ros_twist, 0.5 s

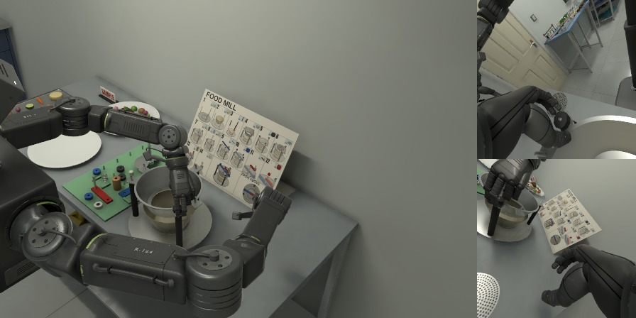R 533 -340 211, 0 0 -100, 76 65 0, 40, tips 13 14 105, 20 66 105, 5 66 105, -8 34 55, -18 33 50. L 466 -102 176, 0 0 -100, 50 86 0, 38, tips 12 -14 105, 20 -65 106, 5 -65 105, -8 -34 55, -18 -32 49. Base. Camera -152 -809 1063, 62 50 -60, 66 -75 5

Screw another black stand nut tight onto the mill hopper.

right_twist: {linear: {x: 0.000, y: 0.000, z: 0.000}, angular: {x: 0.00, y: 0.00, z: 0.00}}
right_gripper: {position: 0.039}
right_thumb: {thumb_x: 0.000, thumb_y: 0.000, thumb_z: 0.000}
right_index: {index_x: 0.000, index_y: 0.000, index_z: 0.000}
right_middle: {middle_x: 0.000, middle_y: 0.000, middle_z: 0.000}
right_ring: {ring_x: 0.000, ring_y: 0.000, ring_z: 0.000}
right_little: {little_x: 0.000, little_y: 0.000, little_z: 0.000}
left_twist: {linear: {x: 0.001, y: 0.001, z: 0.031}, angular: {x: 0.00, y: 0.00, z: 0.00}}
left_gripper: {position: 0.038}
left_thumb: {thumb_x: 0.000, thumb_y: 0.000, thumb_z: 0.000}
left_index: {index_x: 0.000, index_y: 0.000, index_z: 0.000}
left_middle: {middle_x: 0.000, middle_y: 0.000, middle_z: 0.000}
left_ring: {ring_x: 0.000, ring_y: 0.000, ring_z: 0.000}
left_little: {little_x: -0.001, little_y: 0.000, little_z: 0.002}
cmd_vel: {linear: {x: 0.000, y: 0.000}, angular: {z: 0.000}}
